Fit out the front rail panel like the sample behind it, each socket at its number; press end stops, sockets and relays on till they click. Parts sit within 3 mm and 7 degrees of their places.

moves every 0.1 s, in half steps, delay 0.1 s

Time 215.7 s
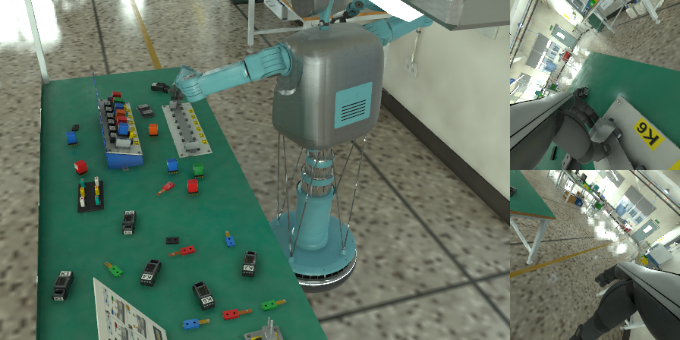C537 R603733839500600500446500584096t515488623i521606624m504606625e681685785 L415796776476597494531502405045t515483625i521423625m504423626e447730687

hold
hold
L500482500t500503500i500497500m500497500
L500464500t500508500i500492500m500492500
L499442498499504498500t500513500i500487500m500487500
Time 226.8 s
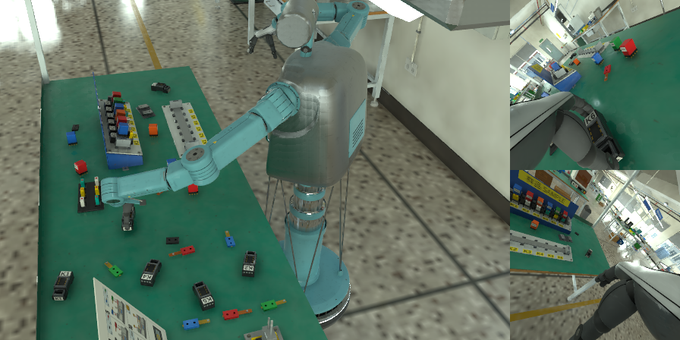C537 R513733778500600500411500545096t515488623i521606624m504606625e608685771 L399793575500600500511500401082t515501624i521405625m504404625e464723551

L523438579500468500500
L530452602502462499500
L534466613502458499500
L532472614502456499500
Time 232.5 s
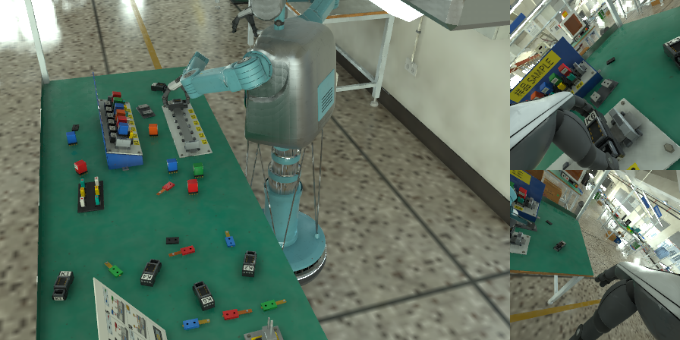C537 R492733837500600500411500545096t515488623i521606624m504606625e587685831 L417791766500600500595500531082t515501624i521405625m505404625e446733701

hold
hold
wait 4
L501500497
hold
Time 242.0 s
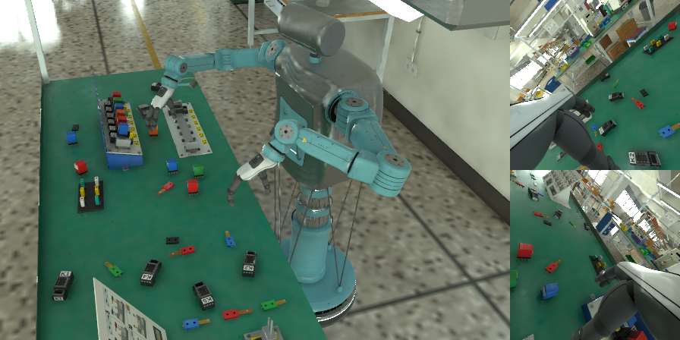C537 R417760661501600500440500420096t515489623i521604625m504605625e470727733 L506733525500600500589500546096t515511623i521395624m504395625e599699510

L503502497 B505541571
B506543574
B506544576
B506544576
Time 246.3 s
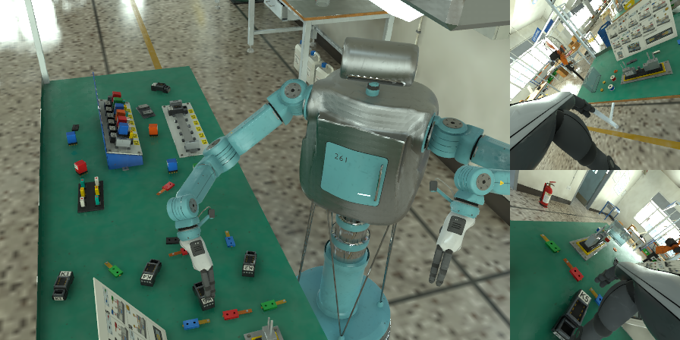C537 R468785497500600500543500410096t515489623i521604625m504605625e477736585 L617733469500600500545500589096t515511623i521395624m504395625e698699509

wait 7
R500522504
R503544507501500497500
R503556507
R501554502
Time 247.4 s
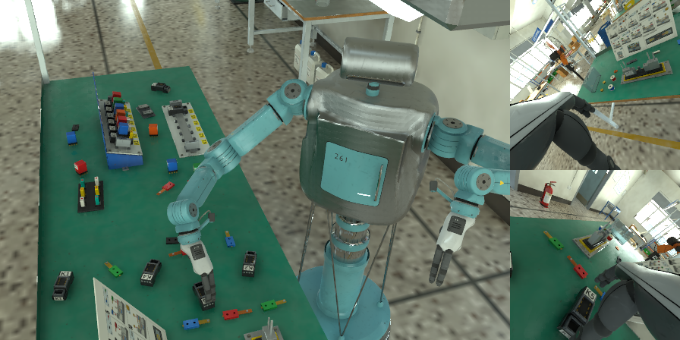C537 R469791498501600500543500410096t515489623i521604625m504605625e478738585 L617733469500600500545500589096t515511623i521395624m504395625e698699509

R500540500
R500524500
hold
hold
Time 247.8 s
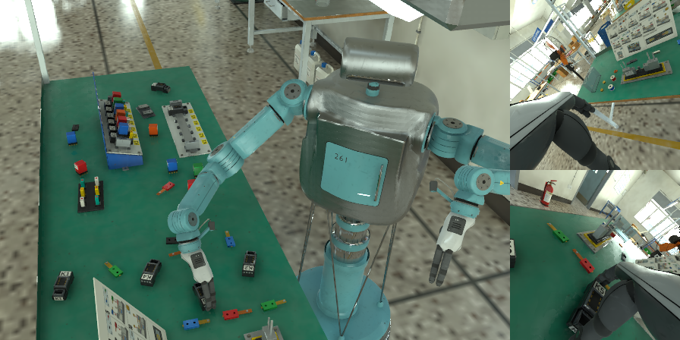C537 R469798498501600500543500410096t515489623i521604625m504605625e481741584 L617733469500600500545500589096t515511623i521395624m504395625e698699509

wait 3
R499502498t500508501i500495501m500497500
R501502497499498503500t500510501i500489501m500491500
Ri500488500m500488500
R500502500t500507501i500496500m500490500
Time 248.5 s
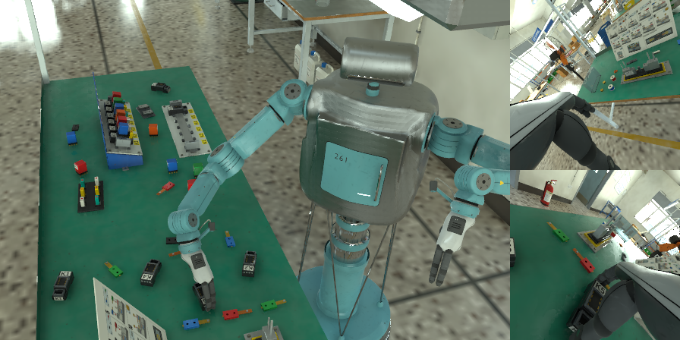C537 R469798498500600500543500410087t515496624i521597626m504600625e481741584 L617733469500600500545500589096t515511623i521395624m504395625e698699509

Rt500501501i500503500m500495500
Rt500511501i500495501m500499500
Rt500521501i500488501m500496500
Rt501528500i499483501m500493500
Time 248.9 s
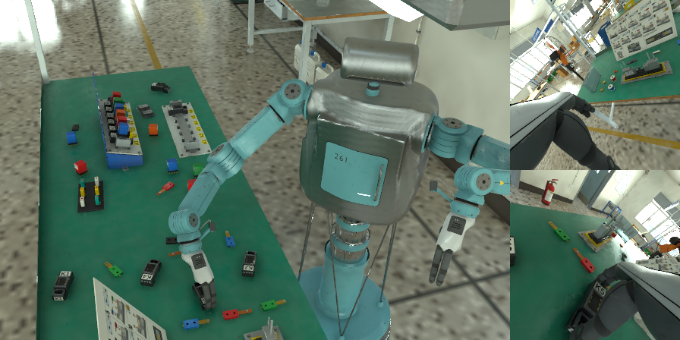C537 R469798498499600500544500410084t515497624i521596626m504596625e481741584 L617733469500600500545500589096t515511623i521395624m504395625e698699509

Rm500491500
Rt501525500
R500488500i500484501
R500470500499502498500
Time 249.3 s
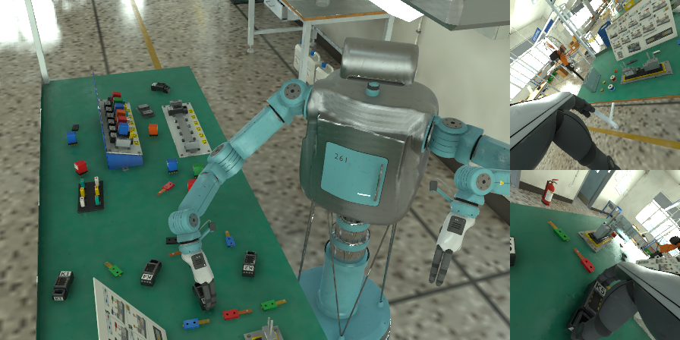C537 R469798498500600500544500410082t515499624i521596625m504596625e481741584 L617733469500600500545500589096t515511623i521395624m504395625e698699509

R498448501499508498500
R495430504499514498500
R487416511500520500500
R478410517500522500500
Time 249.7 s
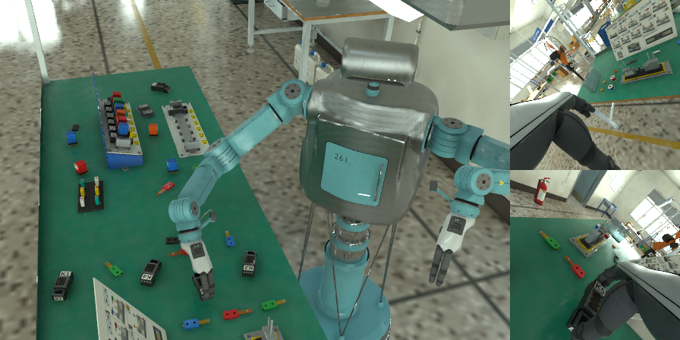C537 R467784499500600500535500406082t515499624i521596625m504596625e476738589 L617733469500600500545500589096t515511623i521395624m504395625e698699509

R470412524500526500500
R460416530500528500500e467466538
R450424538500528500500
R444432544501528497500
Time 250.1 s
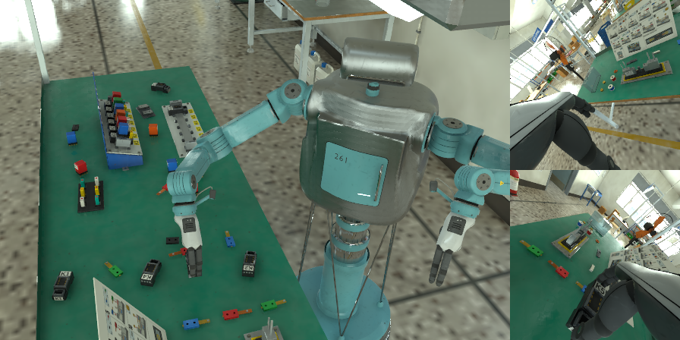C537 R459766505500600499516499401082t515499624i521596625m504596625e469731597 L617733469500600500545500589096t515511623i521395624m504395625e698699509

R437442549501530497500
R430450552500530500500
R427462555500528500500
R427470557500526500500
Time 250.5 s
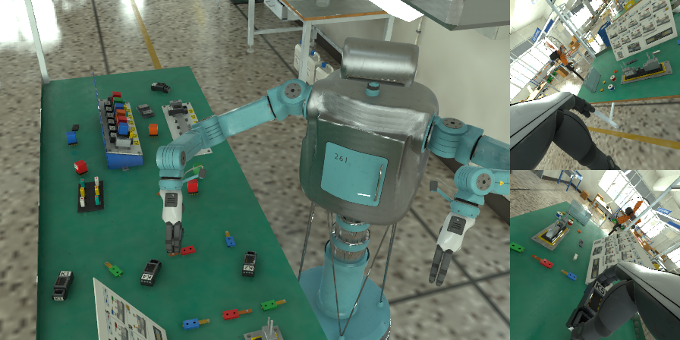C537 R445755516500600499494500400082t515499624i521596625m504596625e465726606 L617733469500600500545500589096t515511623i521395624m504395625e698699509

R432478553500522500500
R442486545500518500500
R455494534500514500500
R468498523502510499500
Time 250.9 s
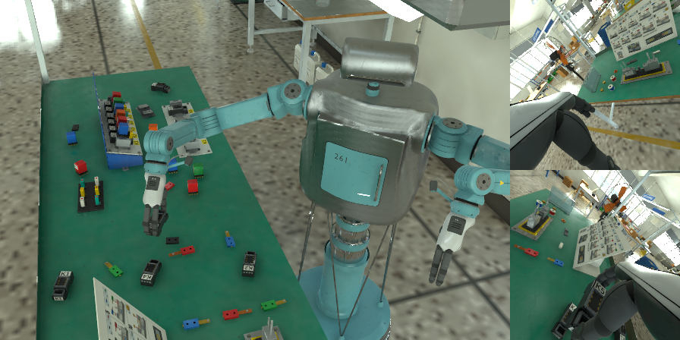C537 R434752525501600499481499402082t515499624i521596625m504596625e464723612 L617733469500600500545500589096t515511623i521395624m504395625e698699509

R481498513
R495498504501500502500
hold
hold
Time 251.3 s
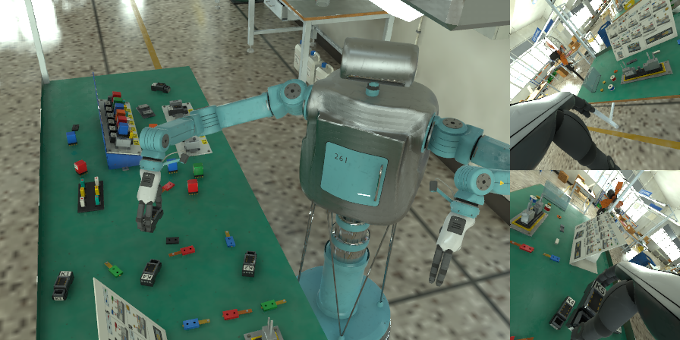C537 R430752528500600500478500402082t515499624i521596625m504596625e463722614 L617733469500600500545500589096t515511623i521395624m504395625e698699509

hold
B500499499
B500498494
B499495486
B499492477
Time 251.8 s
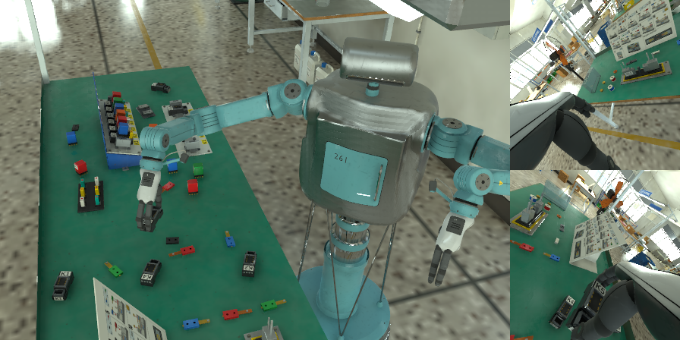C537 R429752530500600500477500403082t515499624i521596625m504596625e463722617 L615733468500600500546500589096t515511623i521395624m504395625e695699508

B499488468
B499485459
B498482451
B497480444
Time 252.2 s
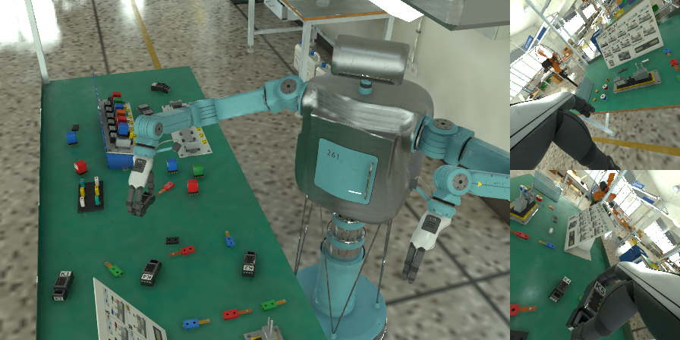C537 R417752552500600500467500406082t515499624i521596625m504596625e460722637 L595733470500600500556500583096t515511623i521395624m504395625e677699500

B497478438
B497476433
B497474429
B496473425
